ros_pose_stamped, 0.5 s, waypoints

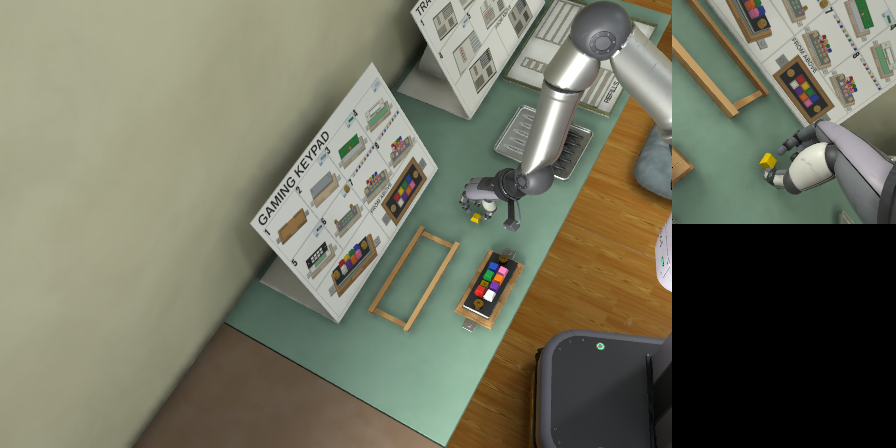R 434 -156 21, -1 0 -100, 93 -36 -1, 12, tips 13 22 104, 13 57 105, 5 36 62, -9 34 55. Base. Camera 462 664 1312, 17 -50 -85, -98 -16 -10
pose: {position: {x: 0.4342, y: -0.1555, z: 0.0205}, orientation: {x: -0.825, y: -0.566, z: 0.002, w: 0.002}}
gripper: {position: 0.0121}
thumb: {thumb_x: 0.0126, thumb_y: 0.0220, thumb_z: 0.1044}
index: {index_x: 0.0130, index_y: 0.0570, index_z: 0.1051}
middle: {middle_x: 0.0052, middle_y: 0.0364, middle_z: 0.0620}
ring: {ring_x: -0.0086, ring_y: 0.0336, ring_z: 0.0552}
base: {forward: 0.0000, left: 0.0000, turn_left: 0.000}

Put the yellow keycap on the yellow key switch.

pose: {position: {x: 0.4334, y: -0.1558, z: 0.0149}, orientation: {x: -0.825, y: -0.566, z: 0.002, w: 0.002}}
gripper: {position: 0.0108}
thumb: {thumb_x: 0.0125, thumb_y: 0.0240, thumb_z: 0.1044}
index: {index_x: 0.0130, index_y: 0.0554, index_z: 0.1050}
middle: {middle_x: 0.0051, middle_y: 0.0363, middle_z: 0.0621}
ring: {ring_x: -0.0087, ring_y: 0.0336, ring_z: 0.0553}
base: {forward: 0.0001, left: 0.0002, turn_left: 0.000}
